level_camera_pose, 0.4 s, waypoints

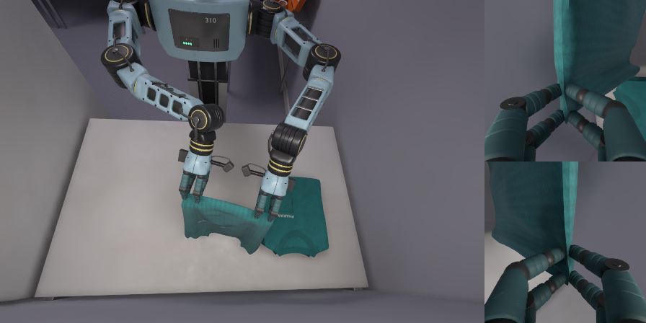R -81 636 197, -17 75 -64, -18 -66 -73, 1, tips 17 -7 130, 19 10 131, -19 10 132, -19 -6 130. L 118 635 148, -17 75 -64, 19 66 73, 0, tips 20 7 129, 19 -10 130, -19 -7 131, -19 10 130. Base. Camera 1056, 8 90 43, 100 -9 0
R480659299483575436482434427001t500500500i500500500m500500500r500500500 L529659287483575436519566573000t500500500i500500500m500500500r500500500 B500500500

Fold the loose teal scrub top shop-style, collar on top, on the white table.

R481659299481574435480433429000t502527482i500460468m500459467r500536471 L530659285482574435520567571000t499477485i500538471m500537469r500463473
